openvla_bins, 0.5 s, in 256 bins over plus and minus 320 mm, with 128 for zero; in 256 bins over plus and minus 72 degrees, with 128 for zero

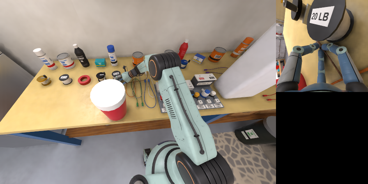R -180 -88 827, -79 36 50, 61 45 65, 8, tips 0 -18 146, 9 2 144, -9 2 145. Base. Head -5 55. Camera 639, 0 -58 -82

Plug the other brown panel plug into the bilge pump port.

128 128 128 128 128 128 0 128 129 128 129 129 129 127 130 129 128 128 128 128 128
